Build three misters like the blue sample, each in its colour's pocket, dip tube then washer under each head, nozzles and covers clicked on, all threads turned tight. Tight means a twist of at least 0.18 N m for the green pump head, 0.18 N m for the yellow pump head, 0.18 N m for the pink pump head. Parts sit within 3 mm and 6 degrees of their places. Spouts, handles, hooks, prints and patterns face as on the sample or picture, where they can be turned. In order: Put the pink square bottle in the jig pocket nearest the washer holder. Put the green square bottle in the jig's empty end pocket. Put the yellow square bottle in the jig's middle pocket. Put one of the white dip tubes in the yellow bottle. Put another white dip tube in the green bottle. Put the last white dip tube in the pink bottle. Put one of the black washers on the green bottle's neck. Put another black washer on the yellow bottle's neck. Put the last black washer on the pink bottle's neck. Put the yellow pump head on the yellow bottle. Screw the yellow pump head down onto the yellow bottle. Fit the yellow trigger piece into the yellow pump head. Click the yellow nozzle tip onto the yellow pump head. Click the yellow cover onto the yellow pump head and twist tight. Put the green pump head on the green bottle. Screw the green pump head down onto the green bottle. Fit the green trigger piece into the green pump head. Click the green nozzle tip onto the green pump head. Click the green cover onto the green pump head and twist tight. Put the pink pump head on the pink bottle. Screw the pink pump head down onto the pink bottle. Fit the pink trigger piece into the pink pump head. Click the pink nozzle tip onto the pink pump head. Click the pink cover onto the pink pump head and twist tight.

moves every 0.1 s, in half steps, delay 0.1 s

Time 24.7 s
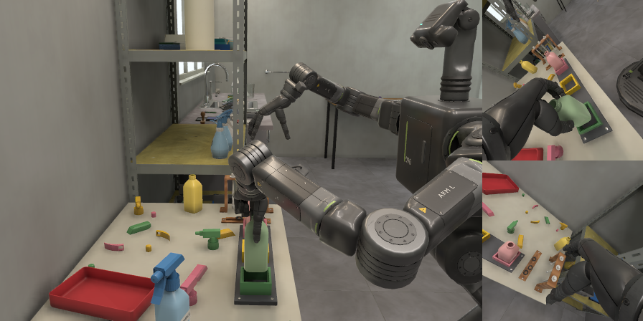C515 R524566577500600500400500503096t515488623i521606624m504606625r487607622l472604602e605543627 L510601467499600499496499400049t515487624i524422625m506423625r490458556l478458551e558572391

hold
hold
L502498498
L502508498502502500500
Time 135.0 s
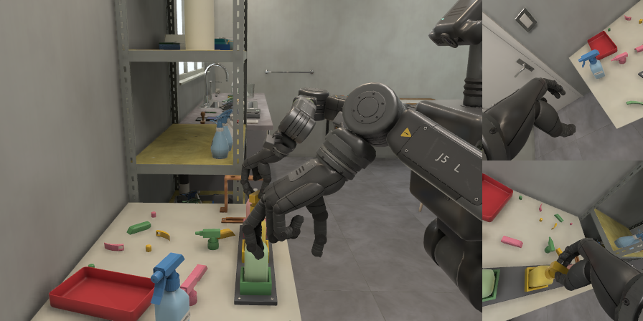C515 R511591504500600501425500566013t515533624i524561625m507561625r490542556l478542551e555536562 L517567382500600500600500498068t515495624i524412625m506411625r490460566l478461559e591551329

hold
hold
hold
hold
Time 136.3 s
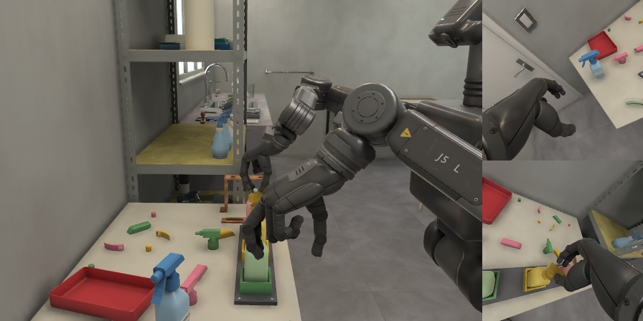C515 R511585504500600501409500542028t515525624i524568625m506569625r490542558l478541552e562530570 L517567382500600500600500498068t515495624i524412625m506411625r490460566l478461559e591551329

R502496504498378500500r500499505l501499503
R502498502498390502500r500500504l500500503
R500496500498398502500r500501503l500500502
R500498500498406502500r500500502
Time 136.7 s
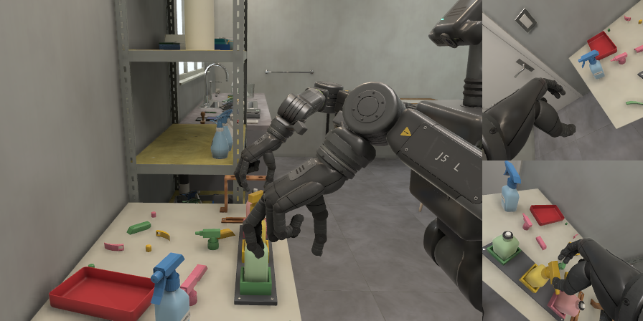C515 R511585504500600501407500464039t515520624i524574625m506574625r490541564l478540557e573536582 L517567383500600500600500498068t515495624i524412625m506411625r490460566l478461559e591551329

R498498500498410500500r500500502
R500500500498412500500l501500501e496510498
R500498500500408500500r500500501
R500498500500404502500
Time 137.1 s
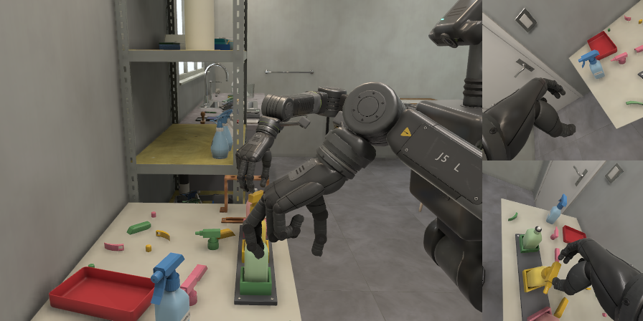C515 R511584504499600500445500417040t515520624i524574625m506574625r490541566l479540559e573538583 L517567383500600500600500498068t515495624i524412625m506411625r490460566l478461559e592550329

R502500500500398500500l500499501e455524465
R502500500498390500500
R502498500500380500500e430512430
R502498498500382502500
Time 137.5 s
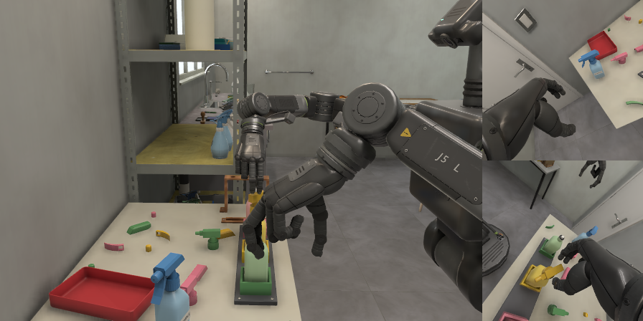C515 R511585504499600500503500400040t515520624i524574625m506574625r490541566l479539560e566542577 L517567383500600500600500498068t515495624i524412625m506411625r490460566l478461559e591551329

R504500498500394500500
R504502500500428500500
R504500502500464500500
hold
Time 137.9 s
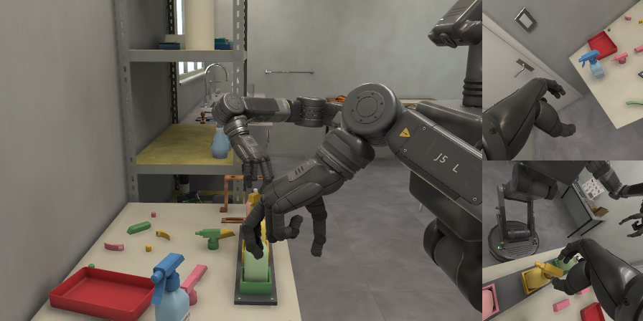C515 R511585503500600498568499427040t515520624i524574625m506574625r490541566l479539560e554544562 L517567382500600500600500498068t515495624i524412625m506411625r490460566l478461559e591551329

hold
hold
R502512502t500503500i500497500m500497500e502498502
R500524500t500508500i500491500m500491500
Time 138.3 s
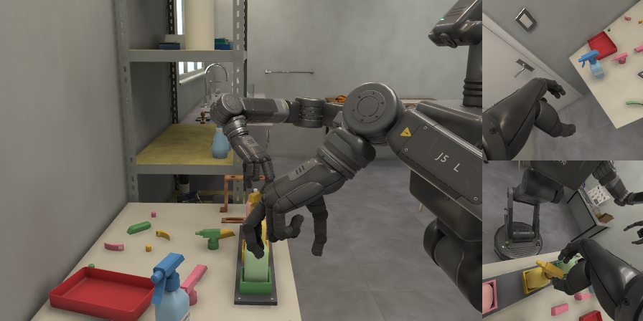C515 R511585504500600498570499428040t515520624i524574625m506574625r490541566l479539560e554544562 L517567383500600500600500498068t515495624i524412625m506411625r490460566l478461559e591551329

R502528502t500511500i500488500m500488500
R502524502t500510500i500488500m500488500
Rt500509500i499495500m500495500
R502504502500506500500t500502500i499496500m500498500
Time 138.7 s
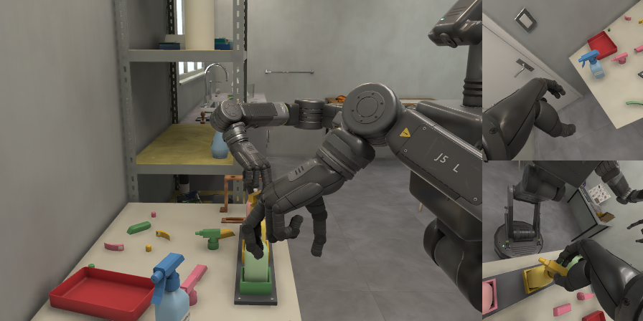C515 R511590504500600499570499428016t515531624i524561626m506561626r490541566l479539560e554546562 L517567382500600500600500498068t515495624i524412625m506411625r490460566l478461559e592550329

R502500502500530500500t500503499i499497499m500497499r500500499l500500499
R502502502500560500500t501509497i499494498m499493497r500500497l501500498
R502502504500592500500t502516494i499493497m499491496l501500497e554496571
R500500504500614500500r500500497
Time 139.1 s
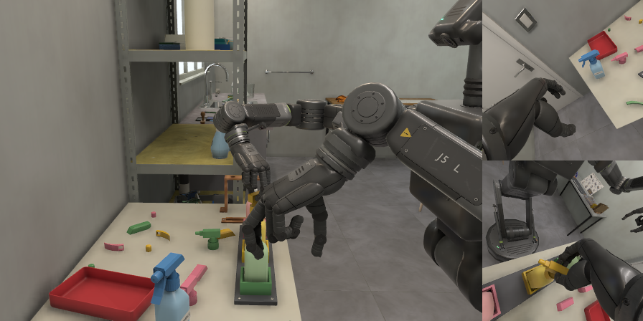C515 R511591504500600499548500412014t515531624i523559625m506561625r490541564l479539558e560546570 L517567382500600500600500498068t515495624i524412625m506411625r490460566l478461559e591551329

R500500504500620500500t502516495i499493498m500491497r500500497l501500497e574480576
R502498502498618502500i499492498r500500497e568452560
R502498502498604502500r500500497l500500498e553426539 Le500498500
R502498502498590502500r500500497l500500498e539430521
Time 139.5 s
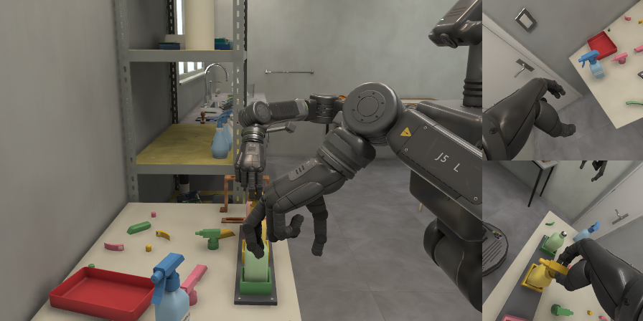C515 R511591504499600500471500404013t515531624i524559625m507560625r490540561l480539555e572537582 L517567383500600500600500498068t515495624i524412625m506411625r490460566l478461559e591551329

R502500502498582500500
R502500502498578500500r500501498l500501498
R502500502500578500500
R502500502500578500500
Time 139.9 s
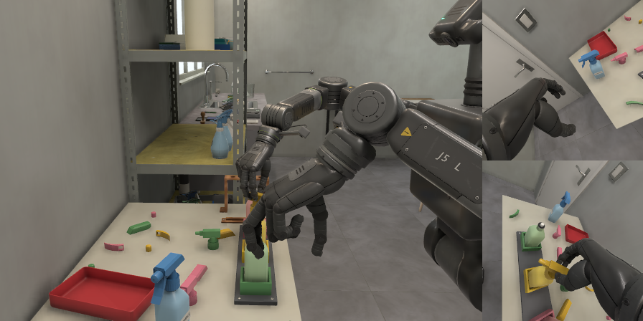C515 R511591504499600500425499434013t515531624i524559625m507560625r490541558l479540552e575529582 L517567383500600500600500498068t515495624i524412625m506411625r490460566l478461559e592550329

R500500502500580500500t503516495r499501499l500501499
R502500502500590498500
R502500502500600498500e449480447
R502500500500614498500r500501499l500501499
